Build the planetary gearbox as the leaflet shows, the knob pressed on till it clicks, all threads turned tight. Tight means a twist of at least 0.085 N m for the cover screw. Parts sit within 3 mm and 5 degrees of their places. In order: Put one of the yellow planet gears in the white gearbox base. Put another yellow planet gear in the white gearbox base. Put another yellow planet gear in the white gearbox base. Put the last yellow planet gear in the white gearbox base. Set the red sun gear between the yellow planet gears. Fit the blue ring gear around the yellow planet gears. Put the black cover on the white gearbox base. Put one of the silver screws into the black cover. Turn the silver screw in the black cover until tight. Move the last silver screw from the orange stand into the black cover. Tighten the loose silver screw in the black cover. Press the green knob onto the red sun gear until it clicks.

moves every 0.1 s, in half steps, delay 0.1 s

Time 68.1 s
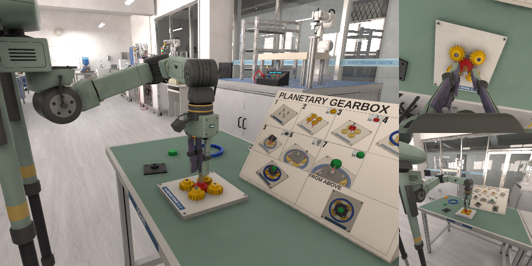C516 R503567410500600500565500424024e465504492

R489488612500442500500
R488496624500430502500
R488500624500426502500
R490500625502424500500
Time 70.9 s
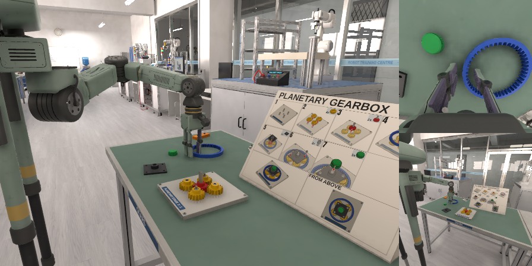C516 R497583483500600500579500561035e417506523

hold
hold
hold
hold
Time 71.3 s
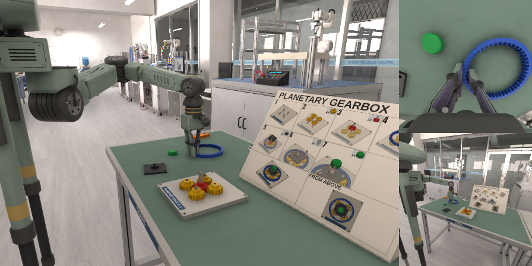C516 R497583483500600500579500561012e417506523

hold
hold
hold
hold
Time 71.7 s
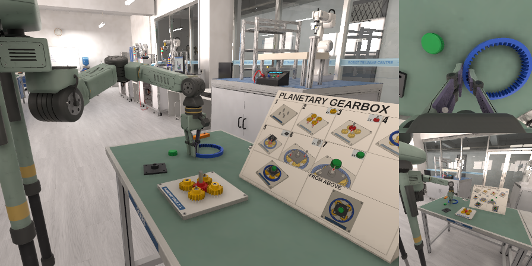C516 R497583483500600500579500561011e417506523

hold
R500480500
R500456500
R500438500
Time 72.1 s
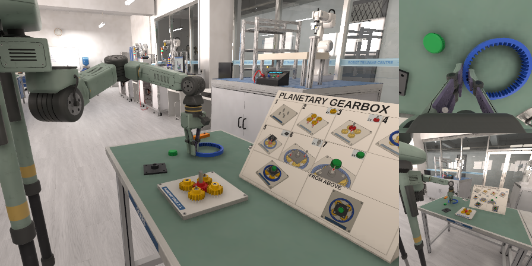C516 R497580483500600500579500561011e417506523

R497432493500502500500
R496430470500504500500e504482493
R494438443500504500500e520498494
R493462412500506500500e538494488
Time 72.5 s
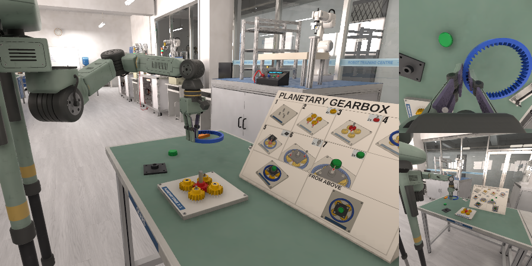C516 R496566479500600500580500560011e416500522

R490482389500506500500e552484479
R487494374500506500500e567496476
R487498374500506500500e579518477
R488500372498508500500e586514466
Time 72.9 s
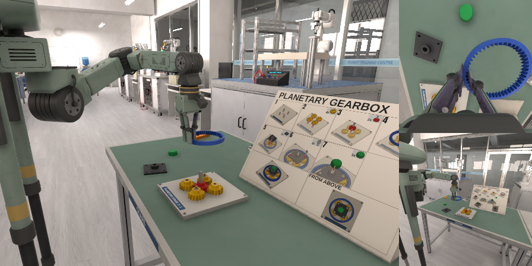C516 R494562456500600500582500557011e426499518

R488500372498508500500
R487498374500508500500
R487498374500508500500e592504439
R487500376498506500500e593520433
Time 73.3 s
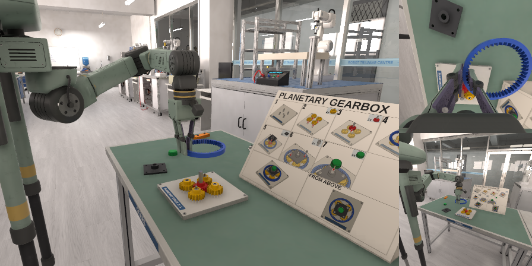C516 R491562429500600501586499552011e445498508

R487506376498506500500e589516424
R490530399498506500500
R492552424498504500500
R497558458498502500500
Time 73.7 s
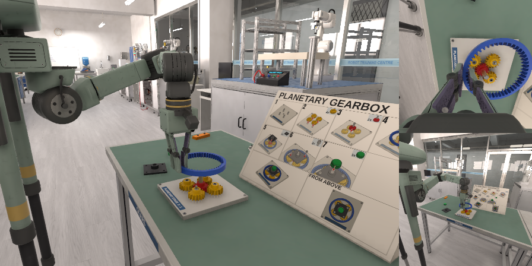C516 R489566405500600500588500548011e463501493

R499546485
R500524500
R500508502500502500500
hold
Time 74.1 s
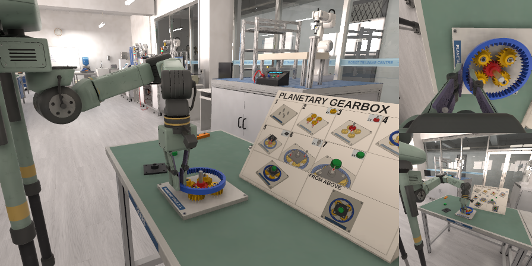C516 R488574401500600500588500547011e468505489

hold
R504502501500498500500
R504504501
R502514500
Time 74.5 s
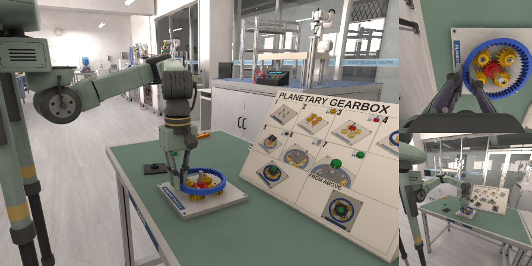C516 R489574401500600500588500547011e468505489

R500522500
R500526500
R500524500
R500514500
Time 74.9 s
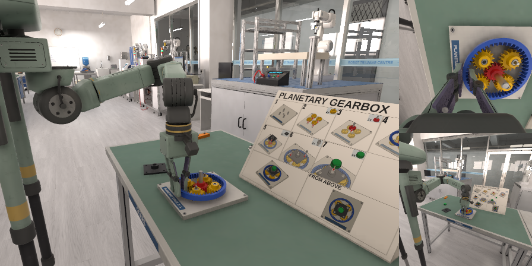C516 R489579401500600500588500547011e468507489

hold
hold
R500502500500500500510
R500502500500500500507
hold
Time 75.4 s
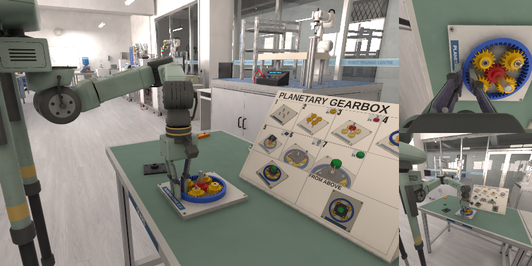C516 R489580401500600500588500547012e469508489

hold
R500490500
R500472500
R500454502
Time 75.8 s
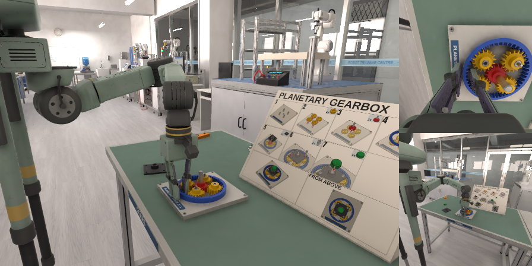C516 R489580401500600500588500547018e469507489

R499442504
R492438519502500500528
R478444542
R464460570503500503500
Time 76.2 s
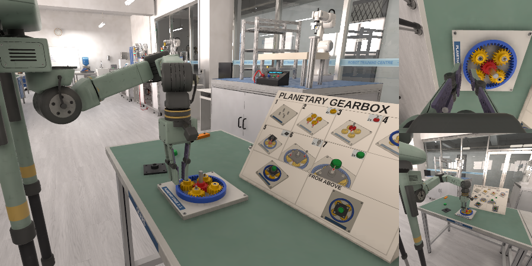C516 R488568403500600500588500547018e466502490

R455482592505500503500
R450496602505500503500
R448502603505500503500
R446502605507500504500
